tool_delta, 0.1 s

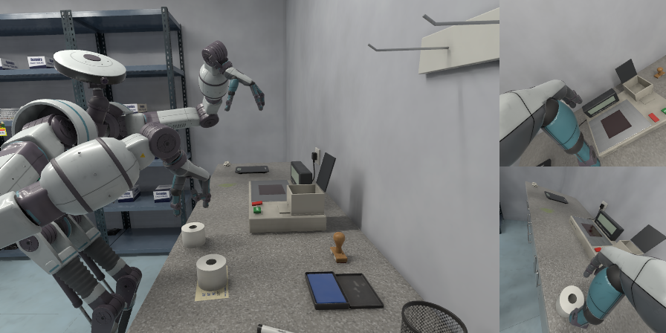R -187 295 775, -10 99 5, 70 4 72, 55, tips 21 7 153, 22 109 155, 9 54 93. L -25 -2 1168, 0 100 0, -100 0 0, 119, tips 21 14 152, 30 -130 154, 6 -130 154. Camera 419, -1 22 98, 100 3 0

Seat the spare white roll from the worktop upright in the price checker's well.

R502502519499501500500t500500500i500500500m500500500 L500500500
